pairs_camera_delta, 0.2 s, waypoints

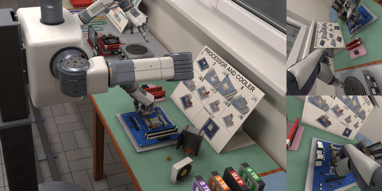R 2 77 1594, -8 83 55, 99 12 -4, 12, tips 15 28 124, 15 67 125, 6 43 74, -10 40 66, -21 39 60. L -19 -287 1786, 17 66 73, -68 -46 57, 65, tips 15 7 124, 15 -101 125, 6 -44 74, -10 -40 66, -21 -39 60. Camera 1008, 8 -82 -56

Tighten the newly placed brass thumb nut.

R: position x=+1 y=+0 z=-1 rotation rx=+3.4 ry=-32.9 rz=-22.4 thumb thumb_x=+0 thumb_y=+0 thumb_z=+0 index index_x=+0 index_y=+0 index_z=+0 middle middle_x=+0 middle_y=+0 middle_z=+0 ring ring_x=+0 ring_y=+1 ring_z=-1 little little_x=+0 little_y=+0 little_z=+0 | L: position x=+1 y=+0 z=-1 rotation rx=+0.3 ry=+0.0 rz=+0.0 grip=-1 thumb thumb_x=+0 thumb_y=+0 thumb_z=+0 middle middle_x=+0 middle_y=+0 middle_z=-1 ring ring_x=+0 ring_y=+0 ring_z=+0 little little_x=+0 little_y=+0 little_z=+0
